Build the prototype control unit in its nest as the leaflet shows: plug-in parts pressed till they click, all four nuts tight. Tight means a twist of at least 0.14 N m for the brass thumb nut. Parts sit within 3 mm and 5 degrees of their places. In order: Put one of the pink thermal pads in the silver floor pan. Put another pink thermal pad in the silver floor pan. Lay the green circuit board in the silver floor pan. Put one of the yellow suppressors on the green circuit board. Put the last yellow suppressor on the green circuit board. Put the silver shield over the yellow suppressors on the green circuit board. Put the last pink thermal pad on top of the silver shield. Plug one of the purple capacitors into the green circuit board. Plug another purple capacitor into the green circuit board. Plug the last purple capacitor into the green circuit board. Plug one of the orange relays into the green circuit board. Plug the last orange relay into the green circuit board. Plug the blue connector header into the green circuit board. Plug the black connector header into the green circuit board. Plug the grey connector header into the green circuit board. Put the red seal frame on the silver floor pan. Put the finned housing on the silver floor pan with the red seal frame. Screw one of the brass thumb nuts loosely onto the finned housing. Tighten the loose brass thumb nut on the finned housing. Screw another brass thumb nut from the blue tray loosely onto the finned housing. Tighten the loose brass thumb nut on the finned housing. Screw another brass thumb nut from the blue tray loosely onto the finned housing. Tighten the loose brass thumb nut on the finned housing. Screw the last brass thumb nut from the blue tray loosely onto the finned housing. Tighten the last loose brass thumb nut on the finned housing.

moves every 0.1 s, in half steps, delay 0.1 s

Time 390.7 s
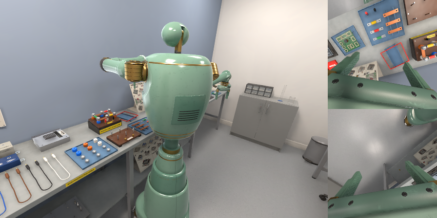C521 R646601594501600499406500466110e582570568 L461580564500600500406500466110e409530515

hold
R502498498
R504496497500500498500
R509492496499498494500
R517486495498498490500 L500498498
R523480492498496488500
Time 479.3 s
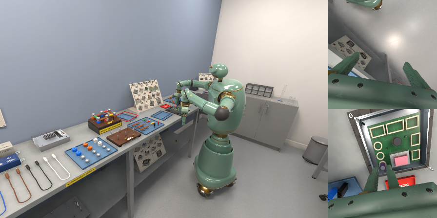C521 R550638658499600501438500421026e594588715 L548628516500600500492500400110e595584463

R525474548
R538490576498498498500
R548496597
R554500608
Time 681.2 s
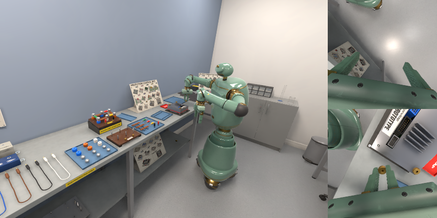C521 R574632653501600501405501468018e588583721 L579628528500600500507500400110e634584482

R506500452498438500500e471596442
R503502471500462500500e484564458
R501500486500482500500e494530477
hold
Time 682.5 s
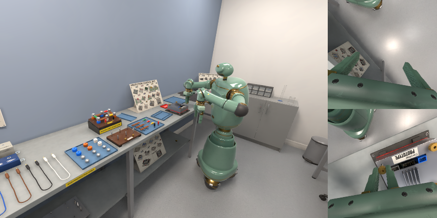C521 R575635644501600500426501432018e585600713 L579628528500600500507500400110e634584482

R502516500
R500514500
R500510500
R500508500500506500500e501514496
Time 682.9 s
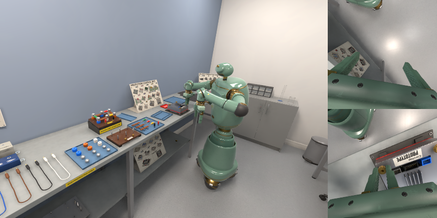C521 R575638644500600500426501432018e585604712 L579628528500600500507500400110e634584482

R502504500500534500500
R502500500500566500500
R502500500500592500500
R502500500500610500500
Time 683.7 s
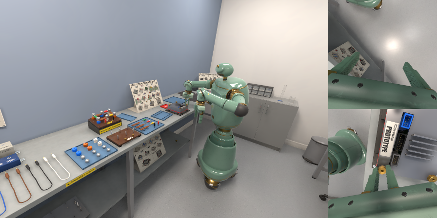C521 R575639644501600500410500544018e585592715 L579628528500600500507500400110e634584482

R500502500500616500500
R500502500502616500500
R500502500502616500500
R500502500500616500500
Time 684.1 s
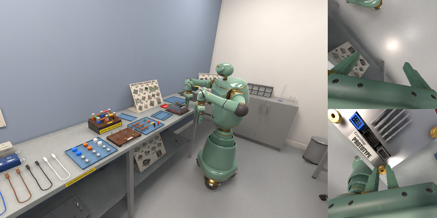C521 R575639644501600500475500597018e584584715 L579628528500600500507500400110e634584482

R500502500500618500500
R500502500500616500500
R500502500502616500500
R500502502502616500500
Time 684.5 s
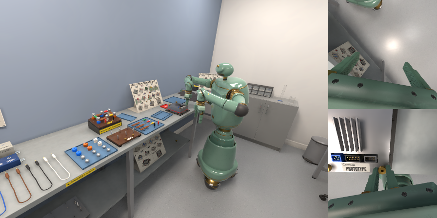C521 R575639644501600500558500581018e584577715 L579628528500600500507500400110e634584482

R500502502500616500500e502476500
R500502502502616500500
R500502502502616500500
R500502502502616500500
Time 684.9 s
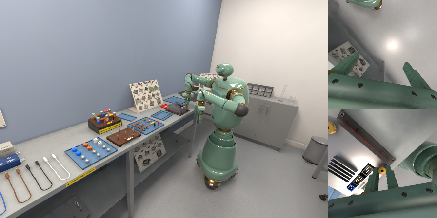C521 R575639644501600500600499508018e585570714 L579628528500600500507500400110e634584482

R500502502502618500500
R500500502502618500500
R500500502500616500500
R500500502500616502500
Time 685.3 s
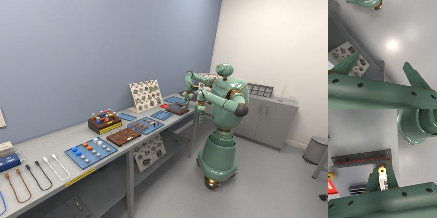C521 R575639644501600500570499429018e586563712 L579628528500600500507500400110e634584482

R500500502502616502500
R500500502502616500500
R500500502502616500500
R502500502502616500500
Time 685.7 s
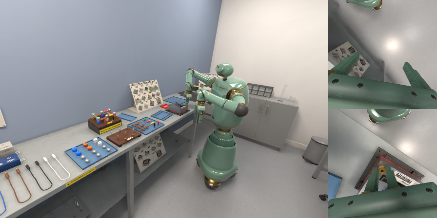C521 R575639644501600500491500400018e587555709 L579628528500600500507500400110e634584482

R502500502502616500500
R500500502502614500500
R500500502502602500500
R500500502502584500500
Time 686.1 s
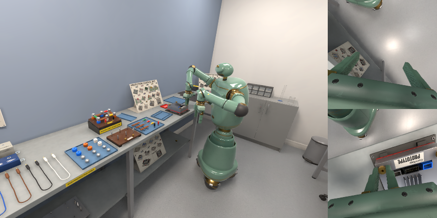C521 R575639644501600500419501441018e590546704 L579628528500600500507500400110e634584482

R500500502502548500500
hold
hold
hold
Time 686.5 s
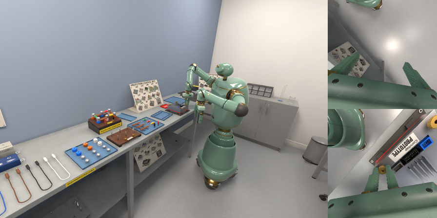C521 R575639644501600500405501468018e590544702 L579628528500600500507500400110e634584482

R500500500500500500514
R500500500500500500510
hold
R502500500
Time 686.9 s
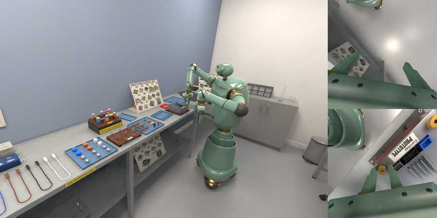C521 R574639644501600500405501468028e590544702 L579628528500600500507500400110e634584482

R502498500500482500500
R502496500500448500500
R502496502500418500500
R502498500500396500500
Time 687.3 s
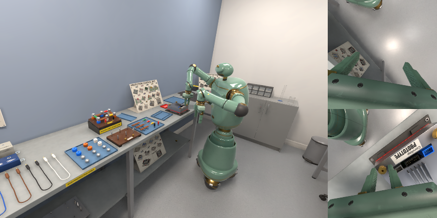C521 R575638644501600500422501438028e589547705 L579628528500600500507500400110e634584482

R500498500500388500500
R500498500500384500500
R500500500500382500500
R502500500500384498500
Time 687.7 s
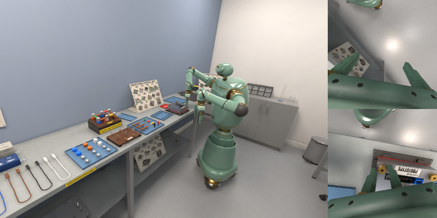C521 R575638644501600500496500400028e587556710 L579628528500600500507500400110e634584482

R500500500500384498500
R500500502500384500500
R502500502500384500500
R502498500500384500500
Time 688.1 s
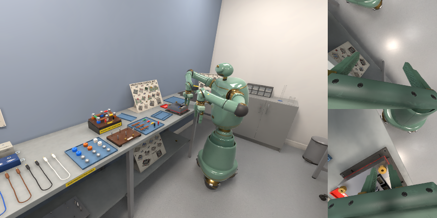C521 R575638644501600501573500432028e586564713 L579628528500600500507500400110e634584482

R500498500500384500500
R500500500500384500500
R500500500500384500500
R500500500500382500500
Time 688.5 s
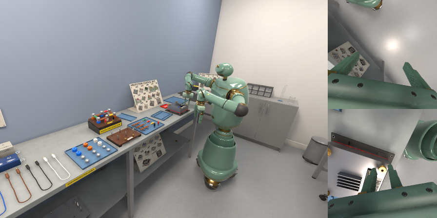C521 R575638644501600501599499512028e585571714 L579628528500600500507500400110e634584482

R502500500500382500500
R502500500500384500500
R500498500500384498500
R500498500500382498500
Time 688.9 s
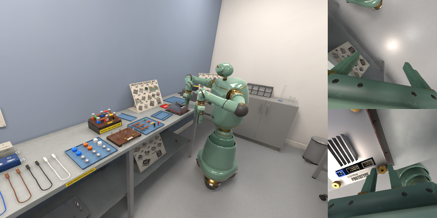C521 R575638644501600501554499584028e584579715 L579628528500600500507500400110e634584482

R502500500498384500500
R502500500498384500500
R500498500500384500500
R500498500500384500500
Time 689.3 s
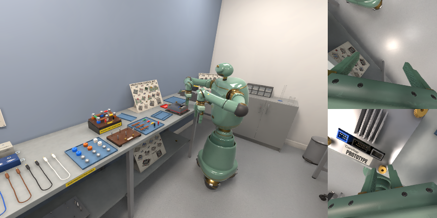C521 R575638644501600501471500596028e584586715 L579628528500600500507500400110e634584482

R502500500498384500500
R502500502498382500500e504544497
R500500502500384500500
R500500500500384500500
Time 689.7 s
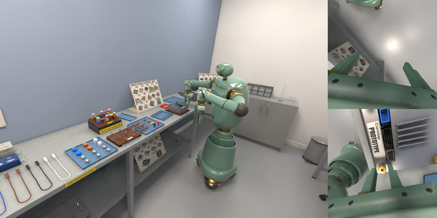C521 R575638645501600500408501539028e584594715 L579628528500600500507500400110e634584482

R502502498500384500500
R502502500500384500500
R500500500500392500500
R502500500498404500500e504538491
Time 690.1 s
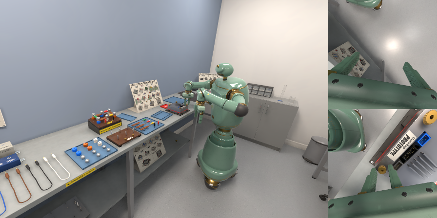C521 R575638644501600501410501457028e585602713 L579628528500600500507500400110e634584482

R502500500500434500500
R502502500500470500500
R500500500500494500500
hold
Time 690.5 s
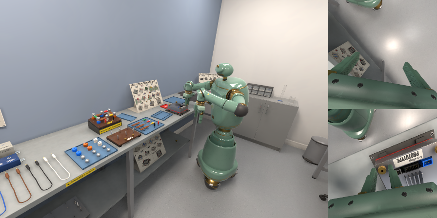C521 R575639644501600500427501432028e585605712 L579628528500600500507500400110e634584482

hold
R500498502500500500472
hold
hold
hold
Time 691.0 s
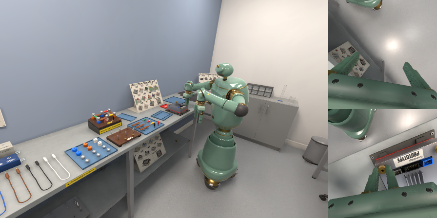C521 R575638644501600500427501432019e585605712 L579628528500600500507500400110e634584482

R500500500500518500500
R500498500500552500500
R500498500500582500500
R500498500502602500500
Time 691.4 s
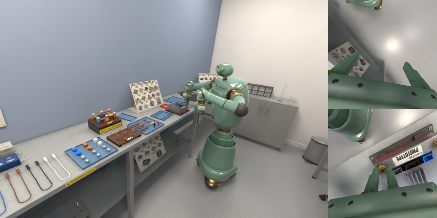C521 R575638644501600500412501453019e585602713 L579628528500600500507500400110e634584482

R502498500502612500500e497466507
R502500500502616500500
R502500500500618500500
R500500500500616500500
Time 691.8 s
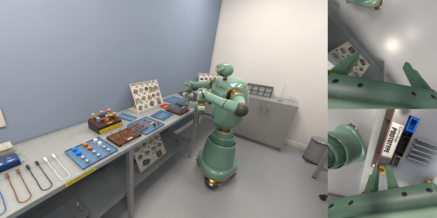C521 R575639644501600500406501534019e585594715 L579628528500600500507500400110e634584482

R500500500502616500500
R500500500502616500500
R502500500502616500500
R502500502500616502500
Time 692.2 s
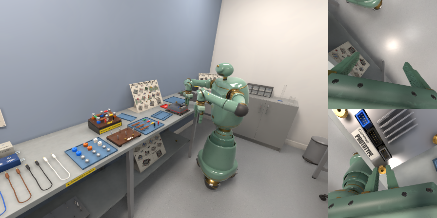C521 R575639644501600500465500594019e584586715 L579628528500600500507500400110e634584482

R502500502502616502500
R500500500502618500500
R500500500500616498500e500474498
R500500500500616500500
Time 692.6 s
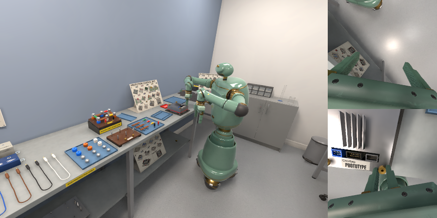C521 R575639644501600500549500587019e584579715 L579628528500600500507500400110e634584482

R502500502502616500500
R502500502502618500500
R500500502502618500500
R500500502500616500500
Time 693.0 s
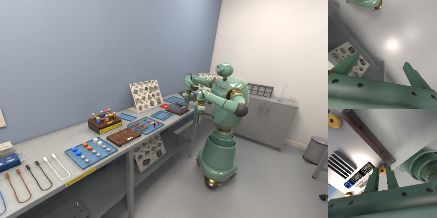C521 R575639644501600500598499519019e585571715 L579628528500600500507500400110e634584482

R500500502500618500500
R500500502502616500500
R500500502502616500500
R500500502500618500500
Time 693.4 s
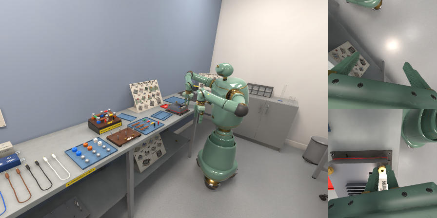C521 R575639644501600500578499437019e586564713 L579628528500600500507500400110e634584482

R500500502500616500500
R500500502502616500500
R500500502502616500500
R500500502502616502500
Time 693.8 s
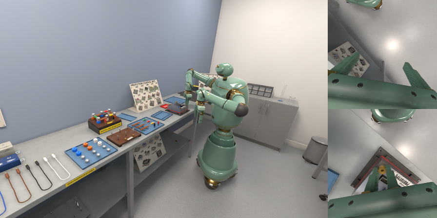C521 R575639644501600500501500400019e587556710 L579628528500600500507500400110e634584482

R500500502502616502500
R500500502502618500500
R500500502502608500500
R500500502502596500500e507472480
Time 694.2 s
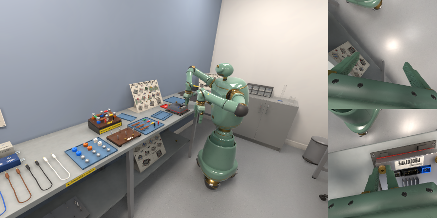C521 R575639644501600500425501434019e589547705 L579628528500600500507500400110e634584482

R500500502502566500500
R500500502500530500500
R500500502500508500500
hold
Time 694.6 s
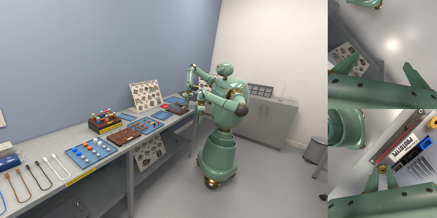C521 R575639644501600500405501468019e590545704 L579628528500600500507500400110e634584482

hold
R500500502502498500514
R500500500502498500510
hold
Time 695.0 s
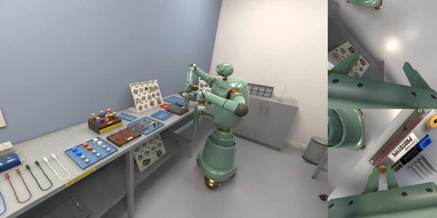C521 R574639644501600500405501469029e590545703 L579628528500600500507500400110e634584482

R502500500
R502498500500480500500
R502496500498450500500
R502496500498420500500
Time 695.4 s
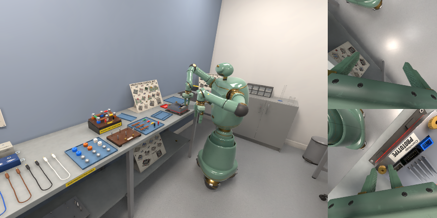C521 R574638644501600501409501458029e589547705 L579628528500600500507500400110e634584482

R502498502500398500500
R500500500500386500500
R500500500500384500500
R500500500500384500500
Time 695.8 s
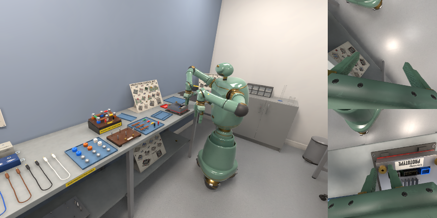C521 R575638644501600500463500407029e587554709 L579628528500600500507500400110e634584482

R502500500500384500500
R502500500500382498500
R502500500500382498500
R500498500500384500500
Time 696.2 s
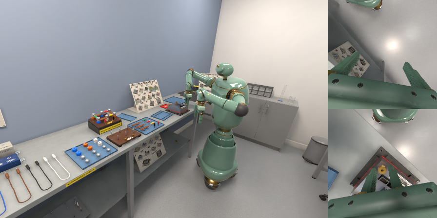C521 R575638644501600500548500412029e586563712 L579628528500600500507500400110e634584482

R500498500500384500500
R502500500500384500500
R502500500500384500500
R500500502500382500500
